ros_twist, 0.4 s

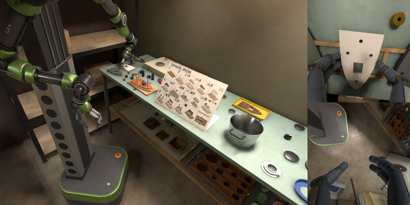R 161 -216 122, 31 1 -95, 95 4 31, 49, tips 0 -34 146, 12 32 147, -12 32 147. L 126 703 21, 0 0 -100, -60 -80 0, 82, tips 0 50 145, 12 -50 147, -12 -49 146. Base. Camera 518 -875 775, -6 81 -59, 99 11 4

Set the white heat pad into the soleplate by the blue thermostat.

right_twist: {linear: {x: 0.000, y: 0.000, z: 0.000}, angular: {x: 0.00, y: 0.00, z: 0.00}}
right_gripper: {position: 0.050}
right_thumb: {thumb_x: 0.000, thumb_y: 0.000, thumb_z: 0.000}
right_index: {index_x: 0.000, index_y: 0.000, index_z: 0.000}
right_middle: {middle_x: 0.000, middle_y: 0.000, middle_z: 0.000}
left_twist: {linear: {x: 0.000, y: 0.000, z: 0.000}, angular: {x: 0.00, y: 0.00, z: 0.00}}
left_gripper: {position: 0.064}
left_thumb: {thumb_x: 0.000, thumb_y: -0.027, thumb_z: -0.002}
left_index: {index_x: 0.000, index_y: 0.019, index_z: 0.000}
left_middle: {middle_x: 0.000, middle_y: 0.023, middle_z: 0.000}
cmd_vel: {linear: {x: 0.000, y: 0.000}, angular: {z: 0.000}}
